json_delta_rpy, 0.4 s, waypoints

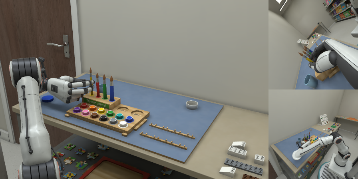R 610 152 120, 78 -62 -12, -62 -78 -2, 6, tips 21 51 176, 33 78 178, 9 79 178, -14 61 80, -31 59 72. Base. Camera -509 -580 677, 84 37 -41, 41 -91 1

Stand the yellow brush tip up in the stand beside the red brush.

{"arm": {"position": {"x": -0.4, "y": -0.3, "z": -9.4}, "rotation": {"roll": -0.1, "pitch": 0.0, "yaw": 0.1}, "grip": 0.00, "thumb": {"thumb_x": 3.0, "thumb_y": 17.9, "thumb_z": -6.0}, "index": {"index_x": -1.2, "index_y": -9.5, "index_z": -3.8}, "middle": {"middle_x": -1.0, "middle_y": -7.7, "middle_z": -3.9}, "ring": {"ring_x": -0.4, "ring_y": -0.3, "ring_z": -0.6}, "little": {"little_x": 0.6, "little_y": 0.0, "little_z": 0.0}}, "base": {"forward": 0.1, "left": 0.0, "turn_left": 0.0}}
